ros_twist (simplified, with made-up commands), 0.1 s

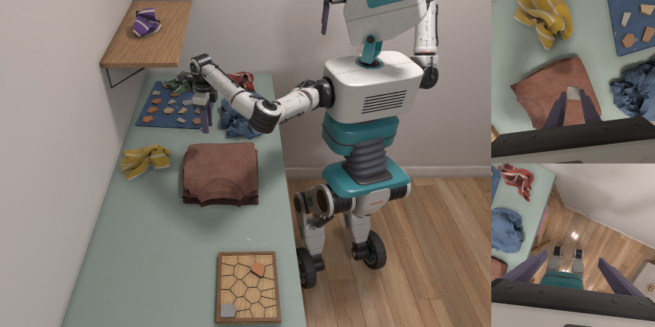R 372 -27 374, 0 0 -100, 0 -100 0, 128. L 126 610 172, 0 -1 -100, 87 -50 0, 32. Base. Camera -1062 820 1060, 71 -22 -67, -29 -96 0

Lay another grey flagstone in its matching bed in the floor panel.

right_twist: {linear: {x: 0.000, y: 0.000, z: 0.000}, angular: {x: 0.00, y: 0.00, z: 0.00}}
right_gripper: {position: 0.128}
left_twist: {linear: {x: -0.004, y: -0.001, z: 0.002}, angular: {x: -0.01, y: 0.01, z: 0.05}}
left_gripper: {position: 0.000}
cmd_vel: {linear: {x: -0.288, y: -0.006}, angular: {z: 0.57}}
